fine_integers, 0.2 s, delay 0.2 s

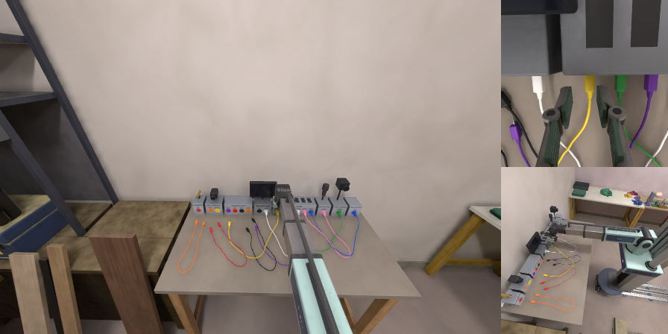R 840 22 916, 33 1 -95, 2 -100 0, 30. Base. Camera 45 171 1692, 86 2 -50, 2 -100 0
83961,2165,91596,-30929,-326,-5198,2993,0,0,0

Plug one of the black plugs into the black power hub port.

79145,9902,92490,-30263,-4104,-5093,2993,-5,-2,1
